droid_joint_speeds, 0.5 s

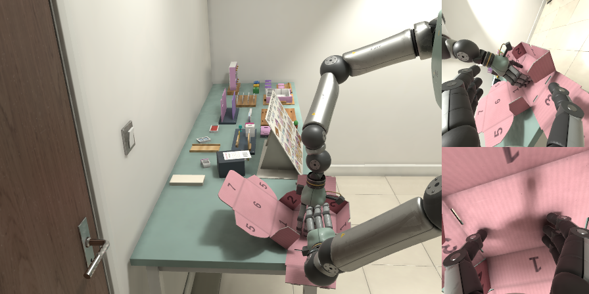R joints 72 10 -118 84 -56 -18 85, 452 -27 19, 7 0 -100, 19 98 1, 99, tips 0 -60 144, 23 61 145, 0 56 147, -23 57 147. L joints 43 59 -91 84 -17 55 46, 409 168 128, -3 -97 -23, -32 23 -92, 119, tips 0 70 145, 23 -67 147, 0 -67 147, -23 -67 147. Torso joints 885. Base. Camera 429 1162 814, 24 -89 -40, -97 -24 -5

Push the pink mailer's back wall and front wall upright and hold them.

[0.00, 0.00, 0.00, 0.00, 0.00, 0.00, 0.00, 0.23, 0.000, 0.000, 0.000, 0.000, 0.000, 0.000, 0.000, 0.000, 0.000, 0.000, 0.000, 0.000, 0.01, -0.10, 0.09, -0.27, -0.29, 0.18, 0.52, 0.06, 0.000, 0.000, 0.000, 0.000, 0.000, 0.000, 0.000, 0.000, 0.000, 0.000, 0.000, 0.000, 0.000, 0.000, 0.000, 0.000]
